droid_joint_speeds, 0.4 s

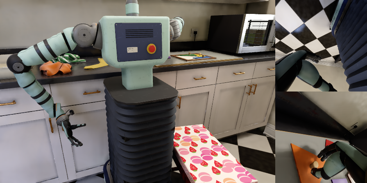R joints 92 65 -88 92 -153 102 -106, 596 -332 960, 2 -4 -100, 58 -81 5, 30, tips 13 18 104, 18 61 105, 3 61 105. L joints 1 74 -74 100 -95 63 -128, -40 306 670, -59 -81 -3, 38 -31 87, 81, tips 13 10 103, 18 -89 104, 3 -89 105. Torso joints 231. Base. Camera -840 304 1201, 87 -32 -37, -35 -94 0

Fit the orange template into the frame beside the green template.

[0.00, -0.03, -0.13, -0.02, 0.06, -0.16, 0.17, 0.78, -0.002, 0.006, 0.000, 0.001, -0.009, 0.000, 0.000, -0.009, 0.000, 0.00, -0.01, 0.00, -0.01, 0.00, 0.00, 0.00, 0.00, 0.000, 0.000, 0.000, 0.000, 0.000, 0.000, 0.000, 0.000, 0.000, 0.002, 0.000, 0.000, 0.000]
